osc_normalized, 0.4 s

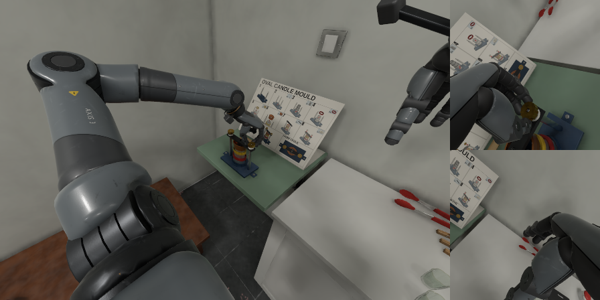R 503 70 393, 0 0 -100, 100 0 0, 96, tips 17 -13 122, 29 106 124, 6 107 125, -18 107 121. L 517 409 150, 1 0 -100, -86 50 -1, 13, tips 9 -33 121, 25 -66 125, 6 -59 123, -14 -43 56. Camera 107 68 543, 49 60 -63, 77 -64 0

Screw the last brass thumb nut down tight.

[-0.001, 0.001, 0.000, 0.000, 0.000, 0.000, -1.00, 0.000, 0.000, 0.000, 0.000, 0.000, 0.000, 0.000, 0.000, 0.000, 0.000, 0.000, 0.000, -0.004, 0.004, -0.002, 0.003, 0.013, -0.009, 1.00, -0.014, 0.072, 0.034, 0.000, -0.058, 0.026, 0.000, -0.032, 0.017, 0.000, 0.000, 0.000]
